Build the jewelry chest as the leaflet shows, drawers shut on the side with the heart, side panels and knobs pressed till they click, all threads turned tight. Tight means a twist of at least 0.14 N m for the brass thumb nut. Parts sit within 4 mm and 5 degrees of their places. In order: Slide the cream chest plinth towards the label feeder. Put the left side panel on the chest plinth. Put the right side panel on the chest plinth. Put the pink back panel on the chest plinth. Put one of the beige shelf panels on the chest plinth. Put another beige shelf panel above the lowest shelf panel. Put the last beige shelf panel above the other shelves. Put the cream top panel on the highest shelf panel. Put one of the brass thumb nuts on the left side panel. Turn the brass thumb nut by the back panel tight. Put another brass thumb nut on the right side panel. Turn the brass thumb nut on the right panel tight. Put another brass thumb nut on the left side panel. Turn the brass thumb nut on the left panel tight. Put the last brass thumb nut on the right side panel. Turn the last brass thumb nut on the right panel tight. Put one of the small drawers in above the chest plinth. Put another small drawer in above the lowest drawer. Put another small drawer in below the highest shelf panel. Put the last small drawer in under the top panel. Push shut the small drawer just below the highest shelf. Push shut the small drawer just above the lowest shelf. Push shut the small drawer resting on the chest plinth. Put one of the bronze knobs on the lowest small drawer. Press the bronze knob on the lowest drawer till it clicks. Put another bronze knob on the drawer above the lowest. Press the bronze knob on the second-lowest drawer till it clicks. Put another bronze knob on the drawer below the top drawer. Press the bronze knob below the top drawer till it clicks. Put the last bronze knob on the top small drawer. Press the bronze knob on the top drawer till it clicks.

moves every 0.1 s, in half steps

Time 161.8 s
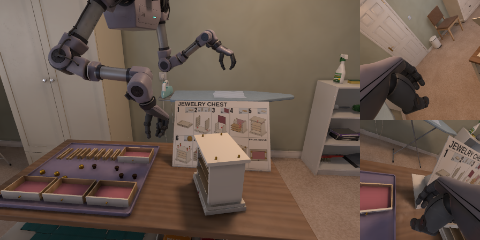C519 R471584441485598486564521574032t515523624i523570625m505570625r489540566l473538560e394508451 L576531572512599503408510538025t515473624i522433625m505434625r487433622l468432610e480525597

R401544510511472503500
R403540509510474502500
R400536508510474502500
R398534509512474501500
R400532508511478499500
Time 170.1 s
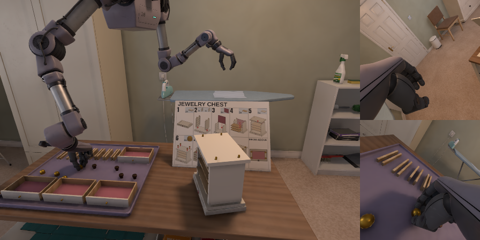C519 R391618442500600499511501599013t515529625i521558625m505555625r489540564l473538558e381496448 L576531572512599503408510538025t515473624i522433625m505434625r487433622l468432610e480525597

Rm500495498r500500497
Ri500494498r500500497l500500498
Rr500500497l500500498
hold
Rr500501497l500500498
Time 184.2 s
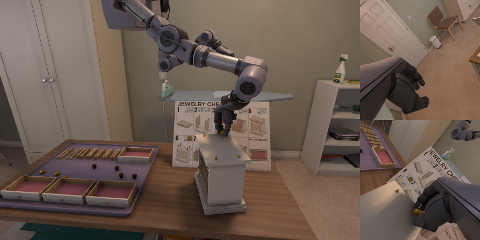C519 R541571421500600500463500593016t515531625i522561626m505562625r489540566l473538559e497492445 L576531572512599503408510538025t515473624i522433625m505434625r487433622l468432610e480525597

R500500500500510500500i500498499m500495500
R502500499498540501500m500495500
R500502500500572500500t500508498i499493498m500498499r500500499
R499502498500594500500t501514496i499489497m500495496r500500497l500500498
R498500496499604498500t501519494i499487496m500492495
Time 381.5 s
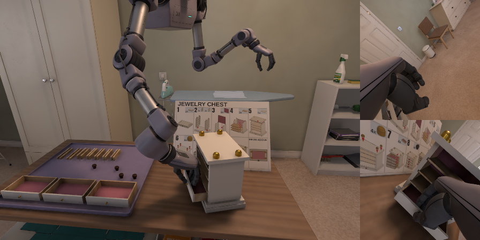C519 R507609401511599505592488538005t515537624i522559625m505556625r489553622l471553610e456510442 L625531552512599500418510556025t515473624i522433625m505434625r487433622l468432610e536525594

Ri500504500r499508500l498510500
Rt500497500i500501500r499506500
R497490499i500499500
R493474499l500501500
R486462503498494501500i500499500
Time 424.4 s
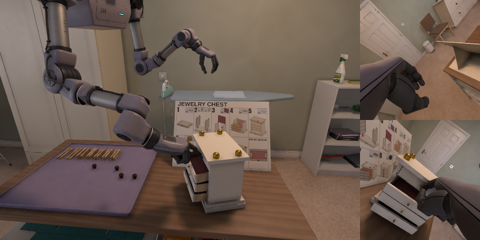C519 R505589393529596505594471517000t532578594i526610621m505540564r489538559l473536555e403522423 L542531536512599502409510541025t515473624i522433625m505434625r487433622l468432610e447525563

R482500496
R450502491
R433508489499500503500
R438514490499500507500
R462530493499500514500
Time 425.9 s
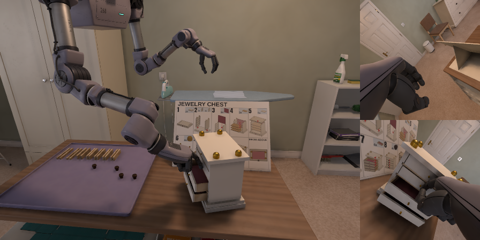C519 R504596393517598503597483517000t532578594i526610621m505540564r489538559l473536555e410522425 L542531536512599502409510541025t515473624i522433625m505434625r487433622l468432610e447525563

R448502492
R433508489499500503500
R438518490500500504500
R467536493499500507500
R492548498498500510500
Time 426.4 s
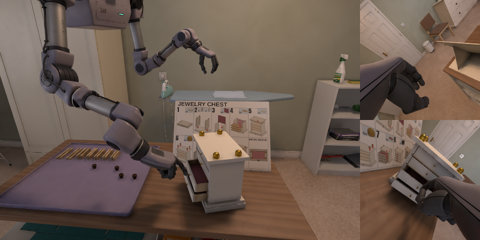C519 R491602390513599502598487517000t532578594i526610621m505540564r489538559l473536555e400522424 L542531536512599502409510541025t515473624i522433625m505434625r487433622l468432610e447525564

R521534505499500507500
R532512505
R540502506
R546500509
R543498509
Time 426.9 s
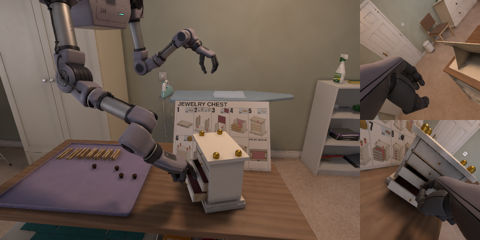C519 R500605392511599502598489517000t532578594i526610621m505540564r489538559l473536555e412522425 L542531536512599503409510541025t515473624i522433625m505434625r487433622l468432610e447525563

R532498505
R520500503
R510500502
R478500496
R444502489
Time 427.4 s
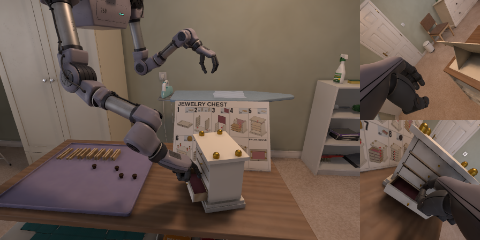C519 R501605392511599502598489517000t532578594i526610621m505540564r489538559l473536555e415522426 L543530536512599502409510541025t515473624i522433625m505434625r487433622l468432610e447525564

R424510486499500503500
R433518489
R460536492500500504500
R487550498498500505500
R518536504
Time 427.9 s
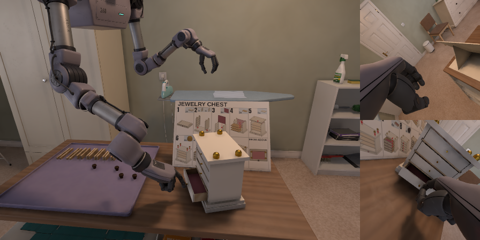C519 R490613390507600501598492517000t532578594i526610621m505540564r489538559l473536555e408522424 L542531536512599502409510541025t515473624i522433625m505434625r487433622l468432610e447525564

R532516508
R545502508501500502500
R555498509
R552498508
R540500506
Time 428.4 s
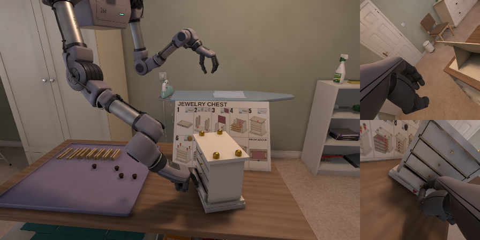C519 R501614392507600501598493517000t532578594i526610621m505540564r489538559l473536555e422520424 L542531536512599503409510541025t515473624i522433625m505434625r487433622l468432610e447525563

R525500505
R518498504
R503500501
R490496498
R485480497
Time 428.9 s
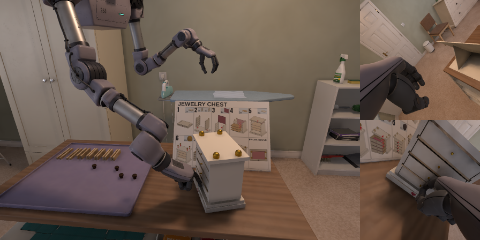C519 R503613392507600501598493517000t532578594i526610621m505540564r489538559l473536555e425519424 L542531536512599502409510541025t515473624i522433625m505434625r487433622l468432610e447525564

R487464498
R499470498
R510488502
R515498503
R513500502
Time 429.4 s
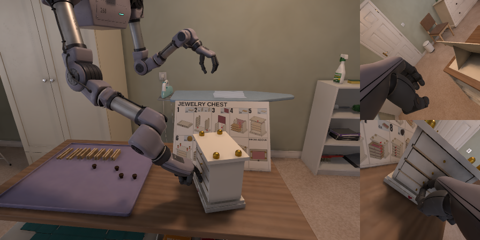C519 R504608392507600501598493517000t532578594i526610621m505540564r489538559l473536555e421521426 L542531536512599502409510541025t515473624i522433625m505434625r487433622l468432610e447525564

R507500501
R503500501
hold
hold
R476498497i500502500
R456498494
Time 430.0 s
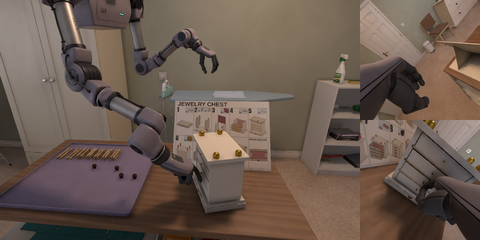C519 R502608392507600501598493517000t532578594i527611621m505540564r489538559l473536555e419521426 L543531536512599502409510541025t515473624i522433625m505434625r487433622l468432610e447525564

R460500494
Ri500499500
hold
hold
Rt500500501
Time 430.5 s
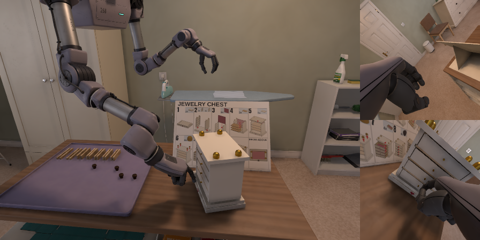C519 R498608392507600501598493517000t532578594i526610621m505540564r489538559l473536555e414522426 L542531536512599502409510541025t515473624i522433625m505434625r487433622l468432610e447525564

R500500500t500494508m500499504
Rt497470526i500498502m500501524r500500501
Rt491442531i500496503m500526553r500501504l500501502
Rt487431521m500559554r500502506l500501503
Rt486444506m500557533r500502506l500501504
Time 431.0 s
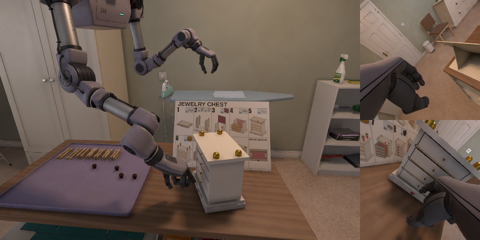C519 R498608392507600501598493517062t523515627i526607624m505578623r489539564l473537557e414522426 L542531536512599502409510541025t515473624i522433625m505434625r487433622l468432610e447525564

Rt490463497m500537508l500501503
Rt495481496m500518500
Rm500510500
hold
R496498502t500505501i500498501m500498500
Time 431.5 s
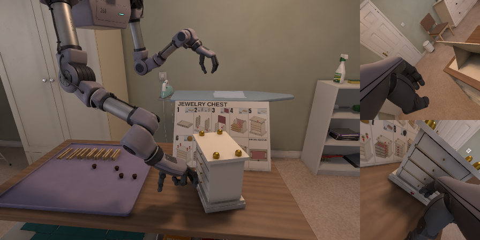C519 R498608392507600501598493517096t515489623i526606624m505606626r489540566l473537559e414522425 L542531536512599502409510541025t515473624i522433625m505434625r487433622l468432610e447525564

R475492516498488501500t500509501i500495501m500494500
R450484534498474501500t500511501i499492501m500491500
R428480548499466503500t500511500i499491500m500490500
R422478553499462503500t499511500i499494499m500489500
R418478558499460503500t499511500m500489500
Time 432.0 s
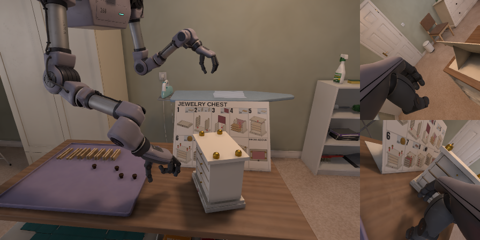C519 R483603402505600500591495542071t515506624i525592626m505591625r489540566l473537559e400523428 L542531536512599502409510541025t515473624i522433625m505434625r487433622l468432610e447525564

R416480559500460504500t500511500i500496499m500489500
R416486559500462504500t500511500i499493500m500489500
R416492559500462504500t500511500i499490500m500489500
R418504558500462504500t500510500i499489500m500489500
R422516553499462503500t500503500i499490500m500495500
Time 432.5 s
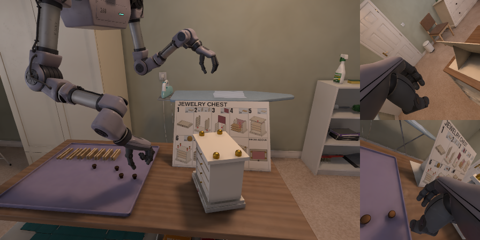C519 R461601417501600500571499570040t515522624i523580626m505574626r489540566l473537559e381522433 L542531536512599502409510541025t515473624i522433625m505434625r487433622l468432610e447525564

R444534539499468503500t500502500i499490500m500495500
R469546523499476503500t500502500i499495500m500496500
R490536510501486502500i499494500
Rt500505499i500496499m500497499r500500499
Rt500500499i500498500m500499500r500501500
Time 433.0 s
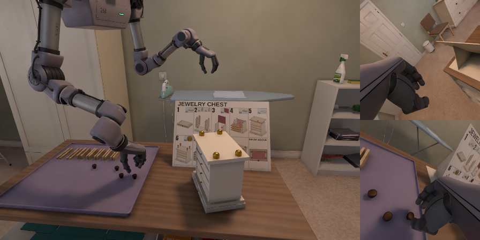C519 R455608422500600500560500580030t515524624i523570626m505569625r489540566l473537559e381522436 L542531536512599502409510541025t515473624i522433625m505434625r487433622l468432610e447525564

Rt500499500i500499500
R500502500t500499500m500501500
R499512498t500500501
R499524498r500499500
R500530500
R500530500
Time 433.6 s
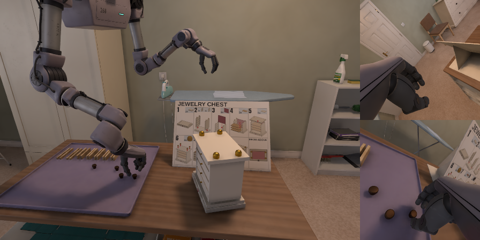C519 R455613421500600500560500580030t515524625i522569626m505569625r489540566l473537559e384523436 L542531536512599502409510541025t515473624i522433625m505434625r487433622l468432610e447525564

R500526500
R500520500
R500510500
hold
hold
Rt500502500i500498500m500499500
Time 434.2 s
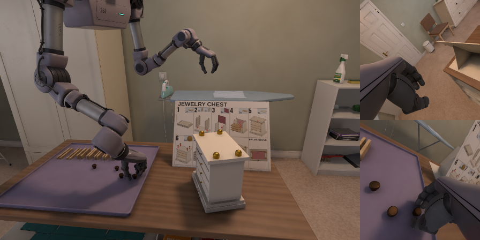C519 R455617422500600500560500580030t515524625i522569626m505569625r489540566l473537559e387523436 L542531536512599502409510541025t515473624i522433625m505434625r487433622l468432610e447525564

Rt500506500i499495500m500496500
Ri499494500m500495500
Rt500506500i499494500m500495500
Rt500505500i499494500m500495500
Rt500505500i499494500m500495500
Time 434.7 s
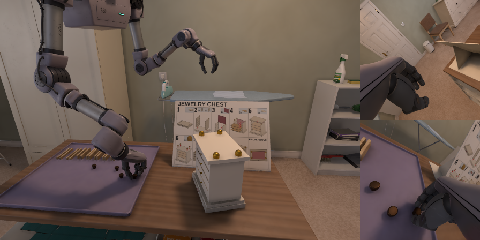C519 R455617422500600500560500580016t515532625i522562626m505563625r489540566l473537559e387523436 L542531536512599502409510541025t515473624i522433625m505434625r487433622l468432610e447525564

Ri500499499m500495500
Rt500500499i500499499m500495500
Rm500495500
Rt501506498i500496499m500499499
Rt501512497i500494499m500499498r500501498l500500498
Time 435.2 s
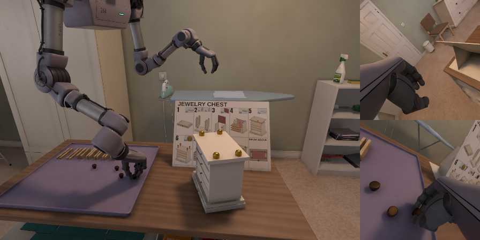C519 R455617422500600500560500580013t515531624i522560625m505558626r489540566l473537559e387523436 L542531536512599502409510541025t515473624i522433625m505434625r487433622l468432610e447525564

Ri500495499r500500497
Rm500497499r500500497l500500497
Ri499494498m500496499r500500497
Ri499493498r500500497l500500498
Rm500496498r500500497l500500498
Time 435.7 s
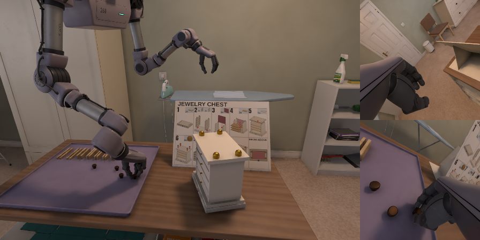C519 R455617422500600500560500580011t515534624i522561626m505559625r489540562l473537556e387523436 L542531536512599502409510541025t515473624i522433625m505434625r487433622l468432610e447525564

Rr500500497l500500498
Rt502511497r500501497l500501498
R500488500r500501497l500501498
R500472500l500501498
R500456500r500501498l500501498
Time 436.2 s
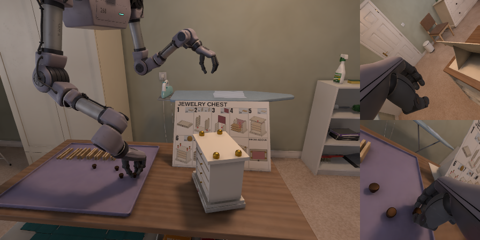C519 R455615422500600500560500580011t515534624i522560626m505559625r488541557l473538553e385523436 L542531536512599502409510541025t515473624i522433625m505434625r487433622l468432610e447525564

R500448500t501511497i499492497
R500464500t501512497m500496498r500502499l500501499
R500488500l500501499
hold
Rt502513496
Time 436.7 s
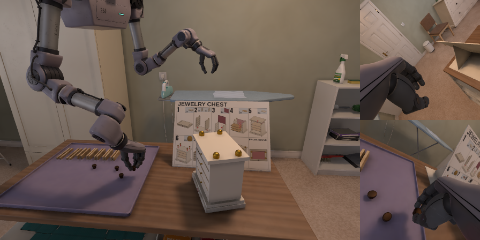C519 R455607422500600500560500580011t514534625i522560625m505559625r488543556l472540551e380522435 L542531536512599502409510541025t515473624i522433625m505434625r487433622l468432610e447525564

B501500500
B506500495
B516500485
B528500473
B541499462
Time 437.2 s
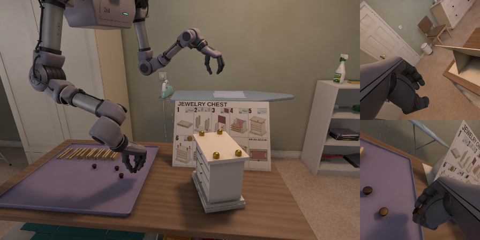C519 R458607417500600500564500577011t514534625i522560625m505559625r488543556l472540551e383522435 L551531526512599502412510546025t515473624i522433625m505434625r487433622l468432610e455525560

B551498453
B559497445
B563496441
R498500501 B566495438
B567495437
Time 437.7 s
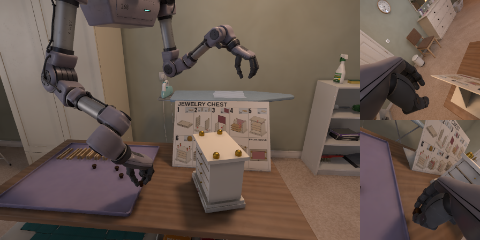C519 R466607397500600500577500564011t514534625i522560625m505559625r488543556l472540551e398522428 L579531488512599500422510561025t515473624i522433625m505434625r487433622l468432610e493525537

B564496439
B560497443
B553497450
B543498460
B533499469
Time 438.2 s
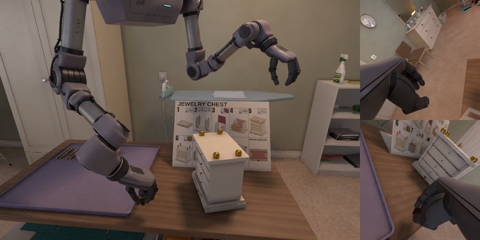C519 R472607374500600500589500546011t514534625i522560625m505559625r488543556l472540551e410522419 L600531440512599497436510576025t515473624i522433625m505434625r487433622l468432610e525525507

B521500480
B509500491
hold
hold
Rt503512496i499491497
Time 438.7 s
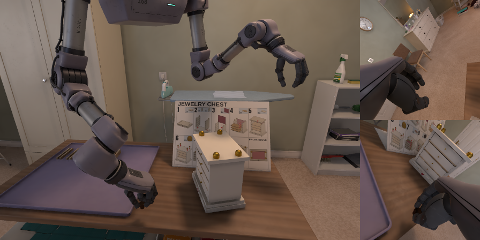C519 R472607372500600500590500544011t514534625i522560625m505559625r488543556l472540551e412522418 L602531434512599497438510578025t515473624i522433625m505434625r487433622l468432610e530525501

hold
hold
R504496498510510506500 L476506490494514501500t500499500i500501500m500502500r500502500l501503500
R505494497522522511500 L453510480490530503500t500496500i500505500m500505500r500506500l501506500
R507494496525526514500 L439514476488536502500l501506500
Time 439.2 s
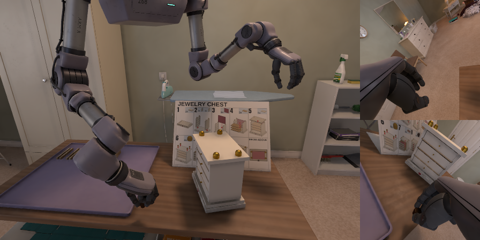C519 R472606372496599510594501535011t515534624i522560625m505559625r488543556l472540551e413522416 L596532431510599491449513585020t515471624i522436625m505437625r488437622l468436610e527525503

R507492496525526514500 L438514474486536503500t500496500i500505500m500505500r501506500l501506500
R508492498525526514500 L436516473487536505500t500496500i500505500m500505500r501506500l501505500
R508494498525526514500 L436516473487536505500i500505500m500505500
R510494497526526515500 L435518471486538503500t500496500i500505500
R508496498525526516500 L435518471484538504500t500496500m500502500
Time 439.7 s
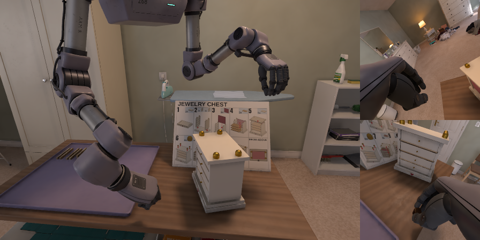C519 R474604372488593535599508513011t515534624i522560625m505559625r488543556l472540551e417523411 L579536424502597477478523595007t516465624i521443625m505443625r488444622l470442610e519525507

R508496498525526516500 L437518472485536506500t500499500i500501500
R507496501525526516500 L436520473487536505500t500494498i500504499m500502499
R507496501525526516500 L437522471486538503500t499499500i500500499m500501500
R507496501523526517500 L437524472487538505500t500498500i500501500
R508498502523526517500 L437524472487538505500t500495498i500502499m500501499
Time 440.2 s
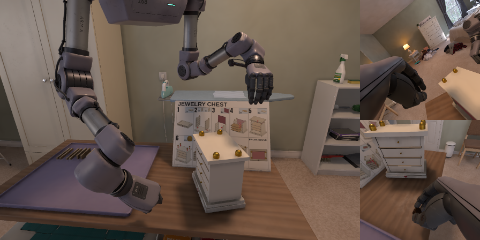C519 R476603373486581558597523492011t515534624i522560625m505559625r488543556l472540551e421523407 L562542416489594467509534594002t515462624i521445625m505445625r488444622l470442610e513525506

R508498502523526517500t501512497m500497499 L439524471487536505500t501489496i500506498m500503498
R508498502523526517500 L439524471487536505500t500502501i500498500m500499500
R508498502523526517500 L440526473486536503500i500497501
R506498503523526517500 L440530473486536503500
R506498503523524517500 L442532472487536505500
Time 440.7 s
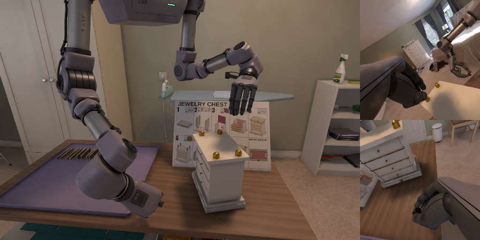C519 R478602375490566575589539478011t515534625i522560625m505559625r488543556l472540551e424523404 L547548409477589462534544583003t515462624i521444625m505444625r488444622l470442610e509525499

R506500503523526517500 L445534473487536505500
R509500504521526518500 L450536475488536504500
R506500506522526520500 L452544478488536504500
R507500505522524520500 L457548480488536502500
R506502506522524520500 L469552485488532502500
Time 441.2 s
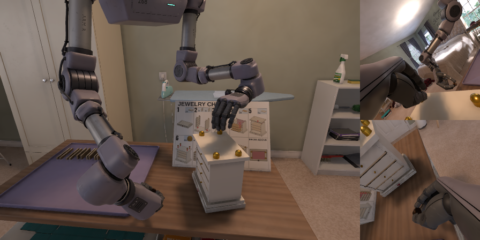C519 R480601377500546589573561468011t515534625i522560625m505559625r488543556l472540551e427523402 L532560403460583462559555559003t515462624i521444625m505444625r488444622l470442610e509525488

R507500505521526518500 L484554491490526503500
R506500508522526520500 L495548498496514502500
R506502508522526520500 L500538500
R506502508522526520500 L500528500500500500500
R507502510522526520500 L500520500
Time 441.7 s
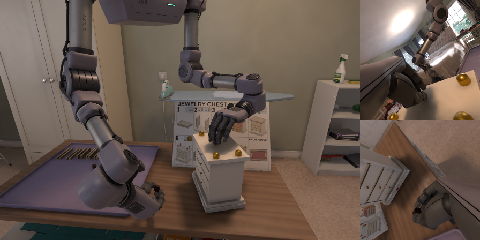C519 R483601378514530594554577467011t515534625i522560625m505559625r488543556l472540551e428523401 L530570402456582463563558552003t515462624i521444625m505444625r488444622l470442610e515525484

R507502510522524520500 L500514500
R506502511522524520500 L500512500
R506502511520524521500 L498514501
R506502511520524521500 L497514499t499506502
R506502511522526520500
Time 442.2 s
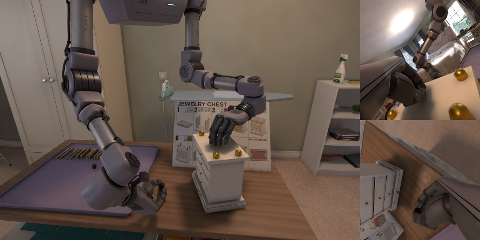C519 R486601382533514593529592475011t515534625i522560625m505559625r488543556l472540551e429523401 L531572402456582463563558552000t517455622i521443625m505444625r488444622l470442610e516525484

R503502510522526520500 L496510500t498511503
R504504512520526521500 Lt497513504
R507504512520524521500 Lt497514504
R507504512522524520500 Lt497516505
R507504512522526520500 Lt497517505
